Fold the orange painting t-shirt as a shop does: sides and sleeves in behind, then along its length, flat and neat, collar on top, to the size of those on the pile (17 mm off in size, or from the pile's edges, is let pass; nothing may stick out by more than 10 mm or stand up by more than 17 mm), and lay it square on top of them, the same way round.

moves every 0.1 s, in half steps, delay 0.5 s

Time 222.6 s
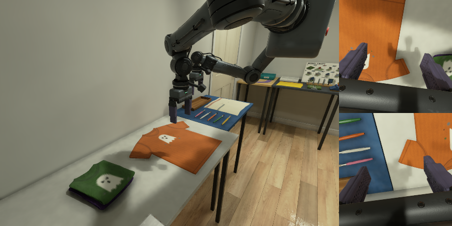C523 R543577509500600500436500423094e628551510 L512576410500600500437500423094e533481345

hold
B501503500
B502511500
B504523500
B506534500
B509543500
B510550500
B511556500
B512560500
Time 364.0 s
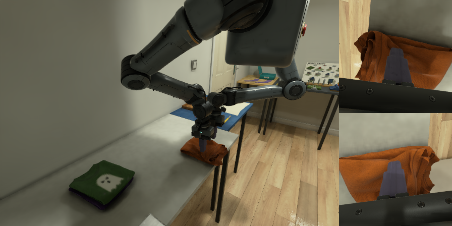C523 R560625445503600494581494442000e646555442 L540625417507600500419505559000e473524389

R503520497500500500514 L501520499500500500514e508504503
R504510496 L506512495
R510502494499500499524 L509504492500500500524
R515502490 L513502488
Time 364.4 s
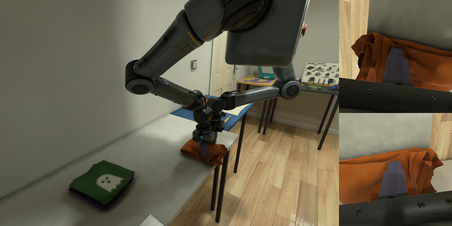C523 R560632443504600494581493442000e645556447 L541632417508600499419507559000e476528389

R515502490500500500533 L513502488500500500533
R510500494 L509502492
R506502495500500500520 L504504496500500500515
R506502495 L506504495
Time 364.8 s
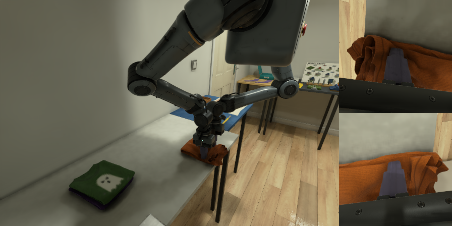C523 R560635443503600494581494442000e644556451 L542635417508600499419507559000e477529390

R509502495500500500510 L506502492499500501511
R512502492 L509502492
R510502494499500499510 L507504493500500500509
R510502491499500499500 L510504491499500499500
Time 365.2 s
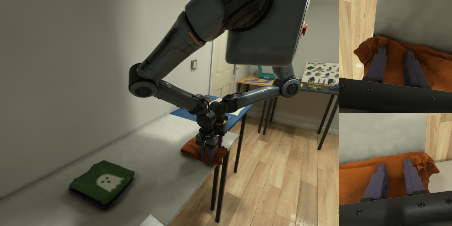C523 R563635441504600493581493442032e647555451 L545635415508600499419507559032e478530389

R510502491500500500510 L509502492499500499510
R513502494 L510502491
R510502494 L508504491
hold
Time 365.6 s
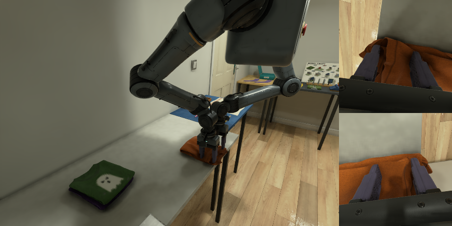C523 R565635440503600494581494442053e648554453 L546635414507600499419506559053e479531389

L506502495
hold
hold
R504494499499500499497 L504496496
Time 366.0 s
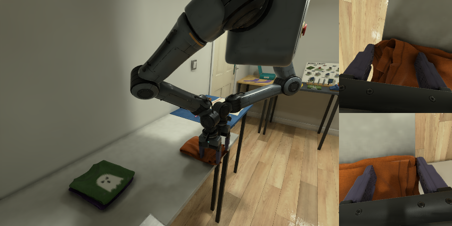C523 R567635438503600494581494442072e650553455 L548635413507600500419506559072e479532389

R504488499497500500509 L503490497500500497500
R501486499 L501486499501500499500
R497484500500500503508 L499484499501500499500
R497482503500500503500 L497482503503498500500e489488502
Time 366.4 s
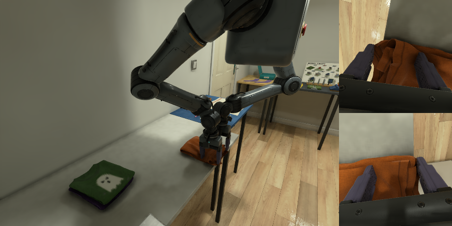C523 R567635438503600494581494442072e650553455 L549635412507600500419506559072e480532389

R497482503497500503497 L497482503504500499497
R493482501495500507500 L494482505506500497500
R487482504494500508500 L491482508510500496495
R477480510492500509500 L486480520513500496500
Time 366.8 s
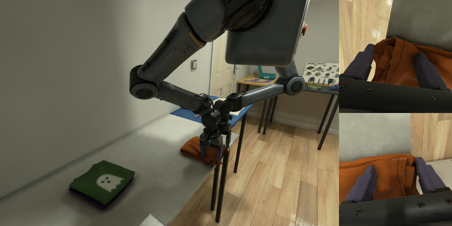C523 R567632438502600492581494442071e651553452 L549632412508600500419506559072e479531389

R465478509491500514496 L479480527514498495500
R460482515491502514500 L474482534516498494500
R455488516489502512500 L472486538516500494496
R451494514489500512500 L472492541515500492500e476476479
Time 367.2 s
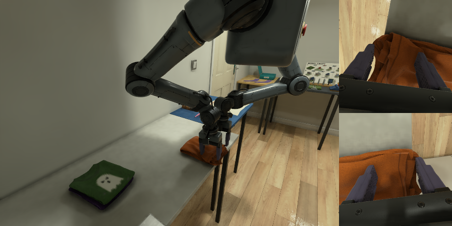C523 R566628438498599490581495442068e653551448 L548628413509599505419505559072e476529388

R454500512490500509500 L472498541515500492500e480478483
R470500508494500505500e447512480 L481502527
Re487516525
Re505516544
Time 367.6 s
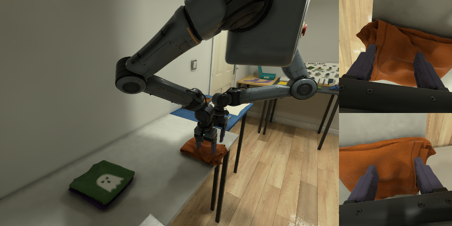C523 R558624441489598482581499441064e649551431 L543624419513598516419501558063e470524383

Re504516547
Re507516553
Re508514560
Re509512567
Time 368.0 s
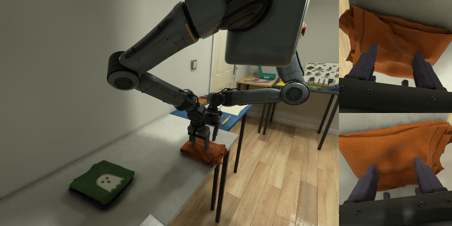C523 R550624443483596476581500442064e633553417 L538624426516596523419500558063e466520379

Re511510576
Re511506584
R500500500e508502590
Re505498592
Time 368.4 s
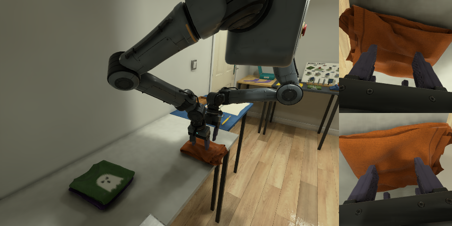C523 R550624443483596477581500442064e635556428 L538624426517596524419500558063e466520379

Re500494594
Re496490595
R490502504497500503497e487490579 L495500510503500497500
R467504508491500505500e474500542 L484502530506500495500
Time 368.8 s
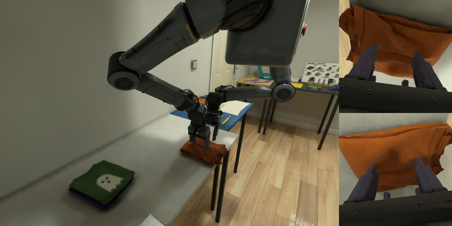C523 R550624443483596477581500441064e638558445 L538624426516596524419500558063e466520379

R453504507488500508496 L475504541509500492497
R454504506488500508500 L478506538512500492500
R469506504490500506500 L486508526510500494500
R483508502494500505500 L495510515507500496500
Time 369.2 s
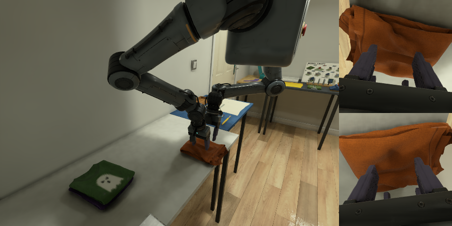C523 R550624443483596477581500441064e638557466 L538624426517596524419500559063e466520379

R493512498 L501512507504500496500e505516482
R499516496499500501500 L503516503e508524479
R499520496 L501518501e511522488
R499520499 L503518503
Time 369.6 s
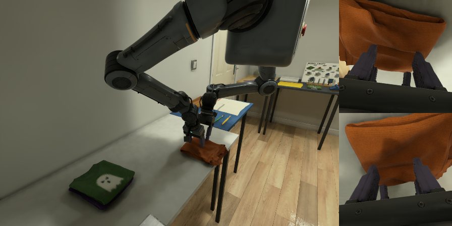C523 R541625445478593469581499441060e632558472 L534625434522593531419500559063e464519377

R499518499 L501520501
R501520499 L501520501
R501516501 L499516499
R504510504 L497510494
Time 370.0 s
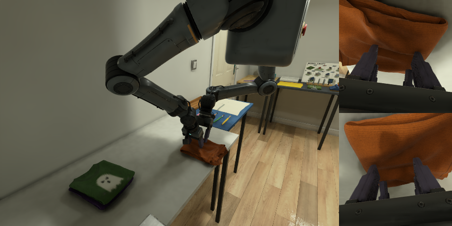C523 R540628444477591467581500441060e632558472 L534628436524591533419500559060e465523374

R505504509501500499500 L492504491499500501500
R508502512506500497500 L492502488496500504500
R509500513509500495500 L491502487493500507500
R512502513510500491500 L491504487488500508500
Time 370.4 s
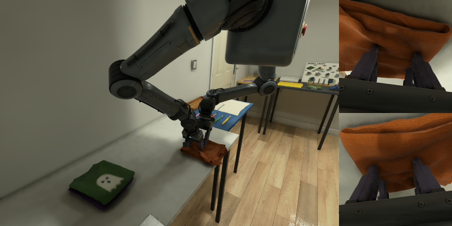C523 R540632444477591467581500441060e632558471 L534632436524591533419500559060e467526373

R510504515513500491500 L490504485485500510500
R510504515516500488500 L487504485484500512500
R512504516518500487500 L488504484482500513500
R509504516518500487500 L487504485482500513500e512498538
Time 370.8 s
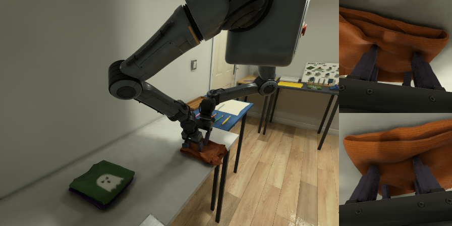C523 R541633446478593469581500441060e632558472 L533633434522592531419500559060e467526373

R509506513518500487500 L490504485482500513500
R511506512518500487500 L490506485481500514500
R511506512516500488500 L491506487482500513500
R506504510513500491500 L494506490487500509500
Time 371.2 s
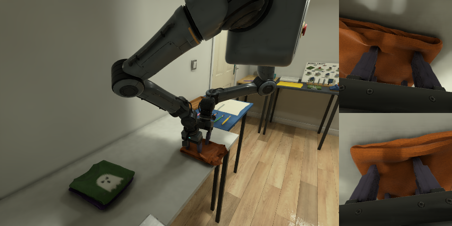C523 R543634449486597480581500441060e631558473 L530634431515597520419500559060e468525377

R504504507510500494500 L495506491490500506500
R503504503506500495500 L497506494491500505500
R503504503504500496500 L497506494
R503504500
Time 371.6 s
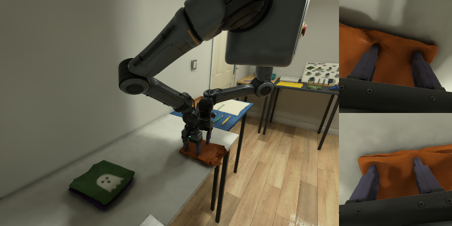C523 R546635452495600493581500441060e627560471 L528635428505600507419500558060e471526384

hold
hold
R501498499
R503490500499500501500
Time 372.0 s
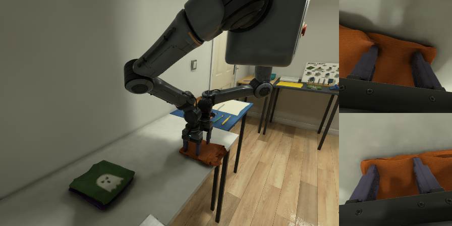C523 R546635454500600499581500441060e625560470 L527635427501600500419500558060e475527389

R503488500
R501486499497500503497
R502484496
R505482493496500501492
R508480488494500503500e517502456
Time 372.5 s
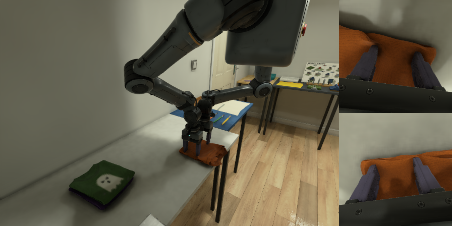C523 R546635454500600500581500441060e624561469 L527635427501600500419500558060e475527389

R514480482494500505490e530498452
R524478473493500507500e539492454
R529478466491500505491e546488462
R530486462493500504500e548484494
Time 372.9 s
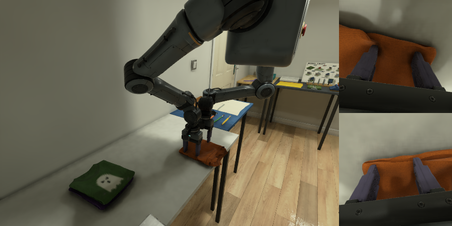C523 R547632454498600498581500441060e626561465 L527635427501600500419500558060e475527389

R530494462494500505491e549482528
R531500456496500504500
R531504451497500503492
R525508456497500503500
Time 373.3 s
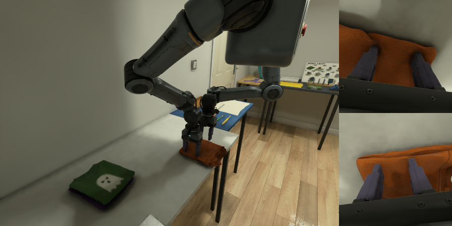C523 R550627450495600493581500441045e632561455 L527635427500600500419500558060e475527389

R522510467497500503500
R514512477
R506514486
R500516492499500501500
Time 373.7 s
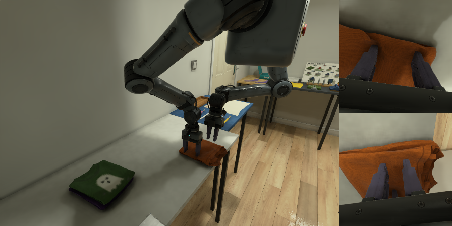C523 R557625441491599488581500441027e642557459 L527635427500600500419500558060e475527389

R503520495497500500497
R503520495
R500520494
R501520499
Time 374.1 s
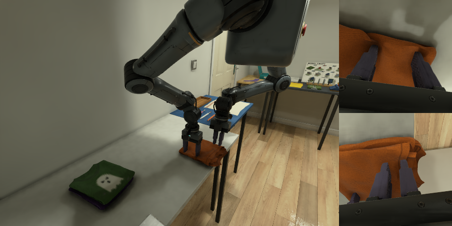C523 R562627433490599487581500441019e646553470 L527635427500600500419500558060e475527389

R501520501
R503514503503500500500
R503506506504500499500
R506504510503500497500
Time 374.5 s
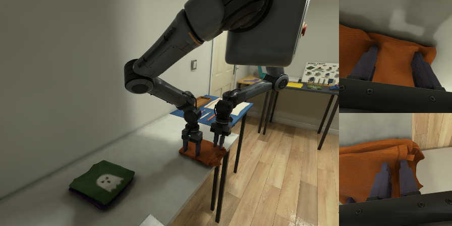C523 R563631432490598486581499441019e645553473 L527635427500600500419500558060e475527389

R508504512503500497500
R509502513504500496500
R506502513504500496500
R505504512504500496500
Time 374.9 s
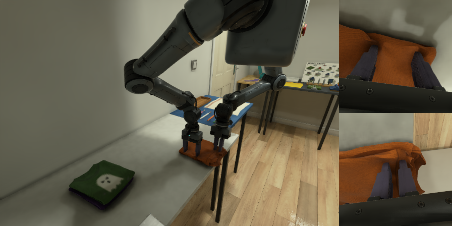C523 R563635432490599487581500441016e644553475 L527635427500600500419500558060e475527389

R504502510
R504502507
R503502503501500499500
hold
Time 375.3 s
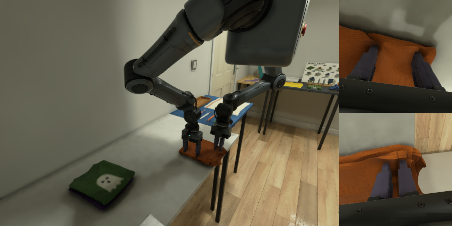C523 R564635434492599489581500441016e644553475 L527635427500600500419500558060e475527389

hold
hold
L501498499
L501490499
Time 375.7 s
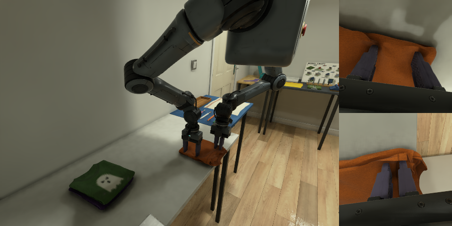C523 R565636436493599491581500441016e644553475 L527635427500600500419500558060e475527389

L500486497
L500484497
L503484497
L503484495500500500490
L505484485500500500490
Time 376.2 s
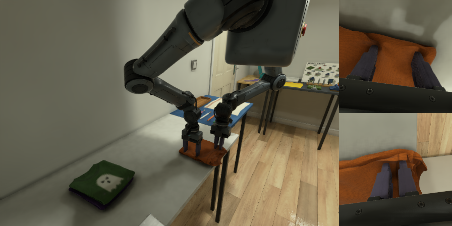C523 R565636436494599491581500442016e644553475 L527635427500600500419500558060e475526389

L506484473500500500481
L510486454e487494482
L515488439500500500481e486496475
L519494435
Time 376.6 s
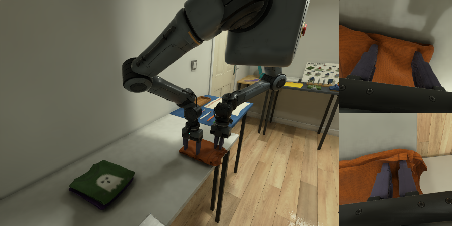C523 R565636436494599491581500442016e644553475 L527631426500600500419500558060e473525389

L523502439500500500488
L527510443
L528518448500500500493
L522522459
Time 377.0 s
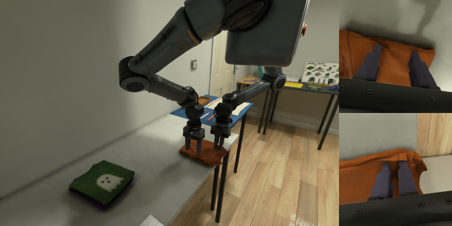C523 R565635436494599491581500442016e644553475 L528628420500600500419500558048e471524386

L516522475
R501502501 L511520488
L506518495e509514492
L506518500e509516486
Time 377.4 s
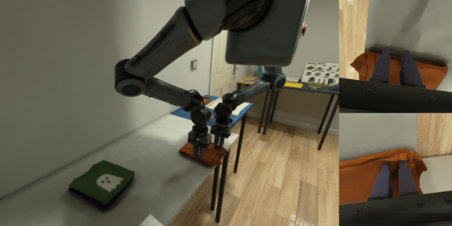C523 R565636436494599491581500442016e644552475 L533628406500600500419500558021e470526379

L504516502e509516486
L504516504e509512495
L505514506e510510502
L508508509
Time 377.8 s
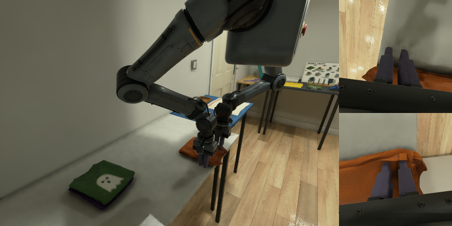C523 R565636436494599491581500441016e644552475 L537633399500600500419500558014e472530376

L511502512
L509500513
L509500513
L508500512
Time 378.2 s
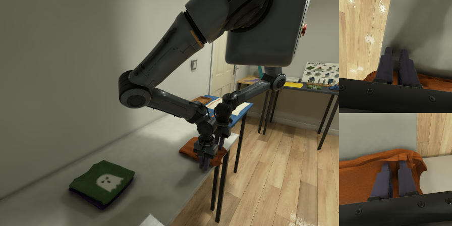C523 R565636436494599491581500442016e644553475 L538636399500600500419500558014e474534374

L509500510
L508500509
L505500509
hold
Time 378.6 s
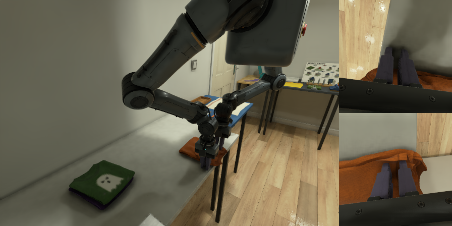C523 R565636436494599491581500442016e644553475 L540637402500600500419500558014e475535375

hold
hold
R500496500 L497496497500500500503
R500490500501500499503 L497494494500500500504
